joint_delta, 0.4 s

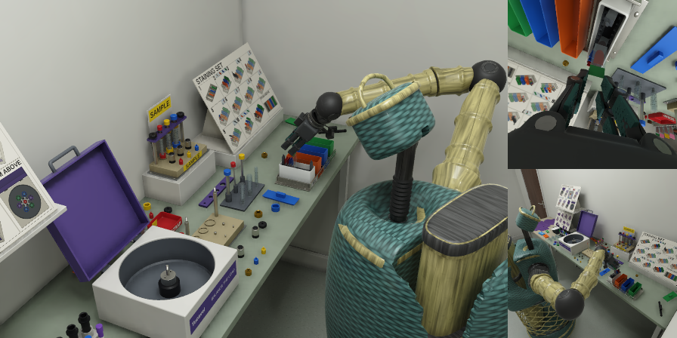R joints 148 61 45 130 -98 -57 43, 667 -255 953, 61 11 -79, -39 91 -17, 25. Torso joints 431. Base. Camera -598 977 1922, 66 -55 -52, -65 -76 -2

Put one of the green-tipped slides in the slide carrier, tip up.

R496501497501496504503496 B500500500
